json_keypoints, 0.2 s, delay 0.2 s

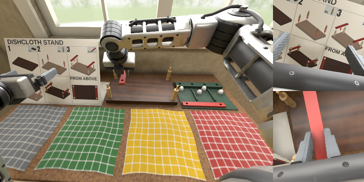R 532 -98 140, 45 -18 -87, -35 -94 1, 23. L 507 202 216, 96 -17 -21, -18 -98 0, 110. Base. Head -18 42. Camera 120 -26 407, 71 -23 -67, -31 -95 0
{"right": {"points": [477.3, -76.9, 244.3, 539.4, -78.4, 139.5, 524.3, -118.3, 139.8]}, "left": {"points": [391.8, 222.8, 241.3, 495.9, 138.2, 216.1, 518.9, 266.2, 216.5]}, "base": [0.0, 0.0, 0.000], "head": [-0.315, 0.734]}

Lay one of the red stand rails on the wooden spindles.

{"right": {"points": [494.8, -39.6, 241.1, 553.4, -51.0, 136.5, 546.4, -69.8, 136.6]}, "left": {"points": [391.7, 222.8, 241.5, 495.7, 138.0, 216.4, 518.8, 265.9, 216.8]}}
